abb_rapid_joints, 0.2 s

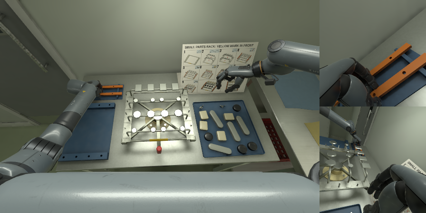R joints 58 86 -79 97 142 -43 -57, 520 -298 229, -14 22 -97, 58 81 10, 22, tips 17 27 124, 25 66 125, 6 66 124, -13 40 67. L joints 19 29 -19 62 26 -38 14, 634 377 28, 0 0 -100, -100 -4 0, 15, tips 17 -30 124, 25 -61 125, 6 -61 125, -13 -40 66. Torso joints 869. Base. Head 0 60. Camera 117 0 753, 50 0 -87, 0 -100 0
T_ROB_R: MoveAbsJ [58.5,86.0,-78.6,97.2,141.5,-43.0,-56.9], vmax, fine, tool0;
T_ROB_R: g_MoveTo 22.3;
T_ROB_R: Set_thumb [16.8,27.2,123.5];
T_ROB_R: Set_index [25.2,65.9,124.8];
T_ROB_R: Set_middle [5.6,66.2,124.5];
T_ROB_R: Set_ring [-13.1,40.3,66.5];
T_ROB_L: MoveAbsJ [19.1,29.4,-19.2,62.0,26.1,-38.4,14.4], vmax, fine, tool0;
T_ROB_L: g_MoveTo 14.9;
T_ROB_L: Set_thumb [16.8,-29.7,123.5];
T_ROB_L: Set_index [24.8,-61.1,124.8];
T_ROB_L: Set_middle [5.6,-61.2,124.5];
T_ROB_L: Set_ring [-13.1,-40.0,65.8];
Set_torso [869.0];
Set_base [0.0,0.0,0.0];
Set_head [-0.1,59.9];

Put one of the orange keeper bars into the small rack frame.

T_ROB_R: g_MoveTo 22.0;
T_ROB_R: Set_thumb [17.1,27.2,123.1];
T_ROB_R: Set_index [25.0,66.2,124.6];
T_ROB_R: Set_middle [5.6,65.6,124.6];
T_ROB_R: Set_ring [-13.2,40.3,66.5];
T_ROB_L: MoveAbsJ [18.9,29.6,-19.2,62.5,26.3,-38.6,14.2], vmax, fine, tool0;
T_ROB_L: g_MoveTo 0.0;
T_ROB_L: Set_thumb [17.9,-42.9,120.3];
T_ROB_L: Set_index [24.7,-56.9,123.0];
T_ROB_L: Set_middle [5.6,-55.1,122.1];
T_ROB_L: Set_ring [-13.1,-40.0,63.2];
Set_head [0.0,59.9];
